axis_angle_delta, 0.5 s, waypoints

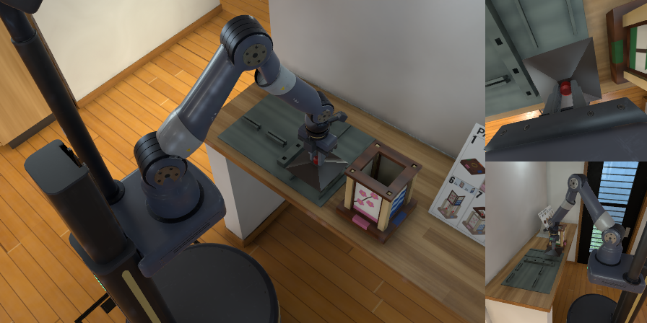R 481 -142 104, 0 0 -100, 6 -100 0, 21. Base. Camera -236 -778 1298, 36 52 -78, 73 -67 -11

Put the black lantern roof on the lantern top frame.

position: 0.4 -2.8 12.8; rotation: 0.97 0.22 0.12 0.1; gripper: 0.0
base: 0.0 0.0 0.0
